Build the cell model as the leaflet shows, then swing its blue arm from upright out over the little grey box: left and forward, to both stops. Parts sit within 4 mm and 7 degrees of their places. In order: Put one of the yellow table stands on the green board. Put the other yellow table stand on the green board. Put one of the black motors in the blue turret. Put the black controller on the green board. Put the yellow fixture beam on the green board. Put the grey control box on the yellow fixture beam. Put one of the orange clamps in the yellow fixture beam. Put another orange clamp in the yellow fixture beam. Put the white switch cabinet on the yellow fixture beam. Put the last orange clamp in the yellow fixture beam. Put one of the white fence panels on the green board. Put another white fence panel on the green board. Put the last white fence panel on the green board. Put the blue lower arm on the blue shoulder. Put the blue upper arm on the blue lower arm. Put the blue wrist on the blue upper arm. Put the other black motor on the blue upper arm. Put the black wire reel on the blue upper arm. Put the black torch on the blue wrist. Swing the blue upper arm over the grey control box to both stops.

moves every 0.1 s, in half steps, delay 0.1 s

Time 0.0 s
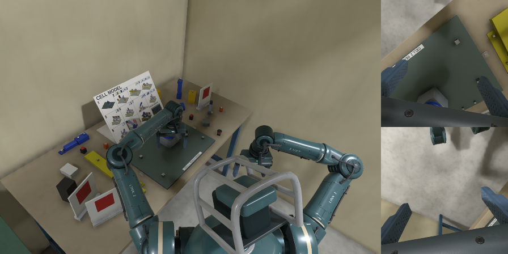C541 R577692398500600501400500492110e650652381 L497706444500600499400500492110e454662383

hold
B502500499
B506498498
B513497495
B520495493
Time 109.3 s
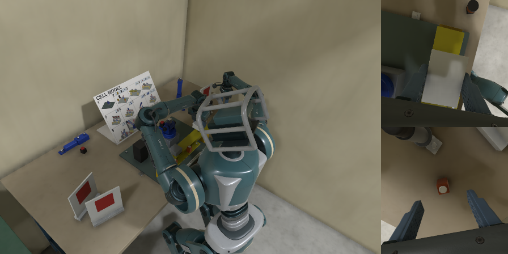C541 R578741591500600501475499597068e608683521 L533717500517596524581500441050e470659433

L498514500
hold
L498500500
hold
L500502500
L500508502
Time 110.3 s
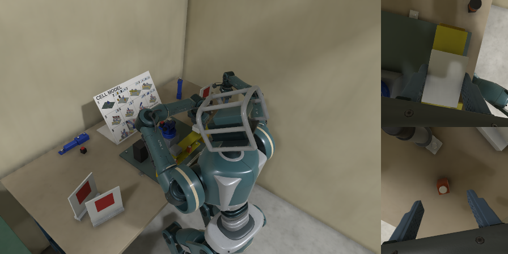C541 R578741591500600501475499597068e608683521 L533722501518596524581500441050e470662435

L500510500500500500500
L500512500
L500512500
L500512500
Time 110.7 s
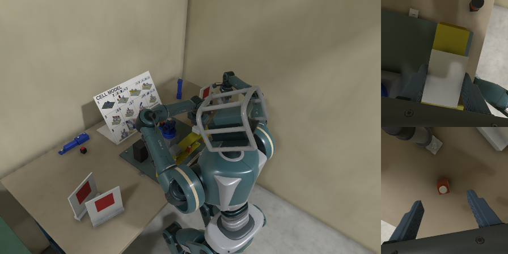C541 R578741591500600501475499597068e608683521 L533725501517596524581500442050e470662435

L500512500
L500512500
L500510500
hold
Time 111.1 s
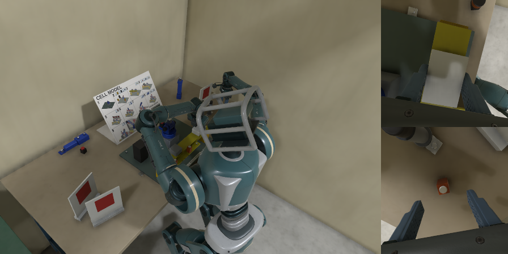C541 R578741591500600501475499597068e608683521 L533727501517596524581500442050e470663436

L500500500
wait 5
R494520498500498500478 L500500500500500500521
R488540496500496502500
R490552496
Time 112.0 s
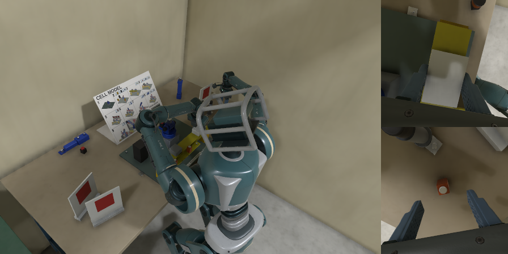C541 R578742591500600501475499597067e608683521 L533727500517596524581500442053e470663436

R496548498 L500494500
R500540500 L500476500
R500528500 L496458498
R500514500 L480448490498500502500
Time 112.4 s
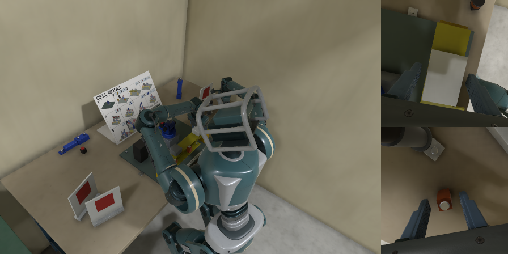C541 R577751590499600500474499596046e607688522 L533726500517596524581500442071e470663435

R500504500 L458448479
L431462464494500504500
L409478452492500506500
L399492446490502508500
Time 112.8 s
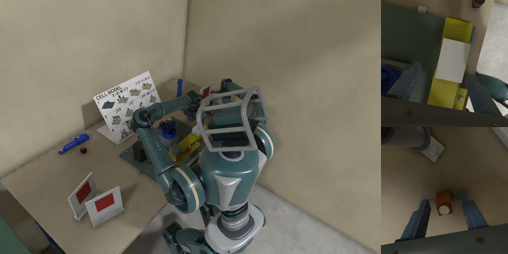C541 R577754591499600500474499596046e607689522 L525715496516596522581500442071e464658429

L397498446490502508500
L397500446488500508500
L397500446488500508500e453498439
L397500444488502510500
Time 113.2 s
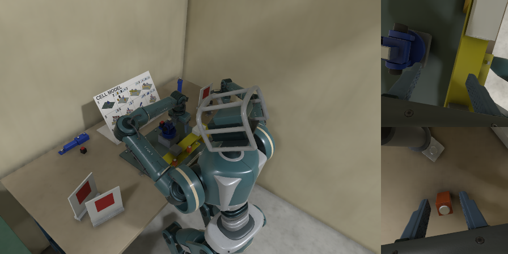C541 R577754591499600500474499596046e607689522 L504714485511598515581500441071e452659417

L397500444488502510500
L397500446488500510500
L397500448488500508500
L399506448490500508500
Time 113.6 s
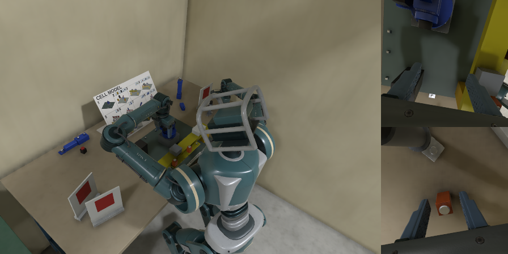C541 R577754591499600500474499596046e607688522 L482714473505600507580500440071e443660403

L405514450490500506500e475514441
L425526460492500506500e481514456
L451532475e487516472
L476526487
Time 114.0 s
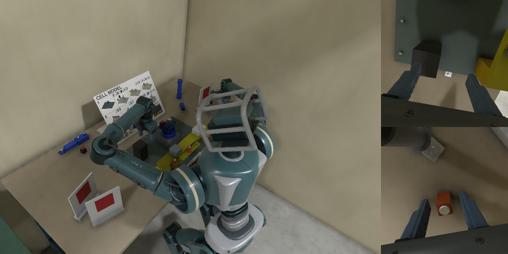C541 R577754591499600501474499596046e607689522 L463717463501600501580500440071e437663391

L492510496
hold
hold
hold
R500500500500500500469
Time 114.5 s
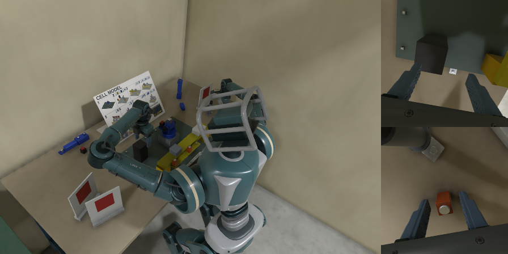C541 R577754591499600501474499596046e607689522 L460720461500600500580500440071e436665389

L500500500
hold
hold
hold
